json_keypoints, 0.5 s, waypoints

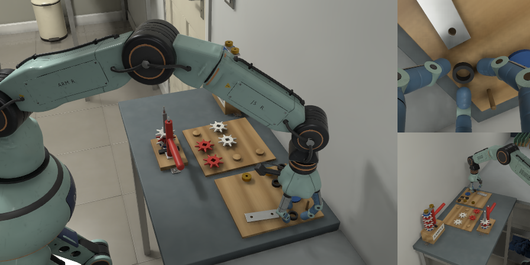R 577 -282 25, 1 0 -100, 90 43 1, 34, tips 0 -25 147, 22 12 147, -21 12 147. Base. Camera 172 -846 771, 23 76 -61, 96 -29 0
{"arm": {"points": [576.1, -282.1, 144.5, 552.9, -293.6, 24.3, 601.2, -270.6, 24.7], "thumb": [0.0, -24.8, 146.7], "index": [21.6, 12.4, 146.6], "middle": [-21.3, 12.3, 146.9]}, "base": [0.0, 0.0, 0.000]}

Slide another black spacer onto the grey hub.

{"arm": {"points": [575.7, -281.9, 140.9, 557.9, -291.0, 20.8, 595.9, -272.9, 21.1], "thumb": [0.0, -19.7, 146.6], "index": [16.9, 9.2, 146.6], "middle": [-16.3, 9.3, 146.8]}, "base": [-0.1, 0.1, 0.000]}
